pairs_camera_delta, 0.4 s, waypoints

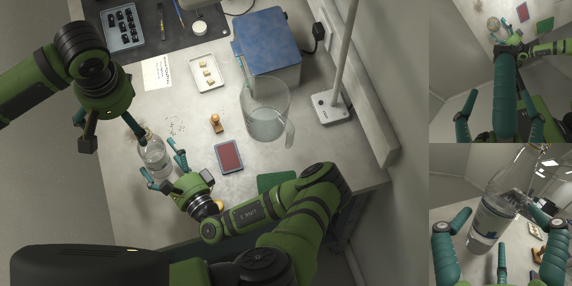R -125 27 1338, -57 -72 39, 33 -64 -70, 102. L -163 -34 989, 9 42 90, 96 -28 3, 102. Camera 1293, -9 -42 -90

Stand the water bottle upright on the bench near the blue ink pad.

R: position x=+39 y=+43 z=-44 rotation rx=+0.1 ry=+0.0 rz=+0.1 | L: position x=+0 y=+0 z=+0
